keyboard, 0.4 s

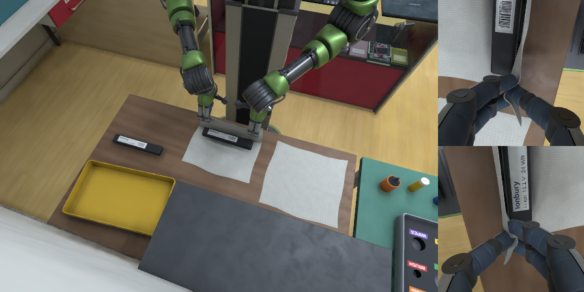R -66 823 580, -6 98 -17, -34 -18 -92, 0, tips 0 -4 146, 12 4 148, -12 5 147. L 111 824 513, -6 98 -16, 33 17 93, 0, tips 0 4 146, 12 -3 147, -12 -4 147. Base. Camera 902, -2 88 48, 100 2 0

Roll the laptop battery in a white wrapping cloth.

R> a8 f5 s24 i6 l2 L> a9 f5 s24 i5 l2
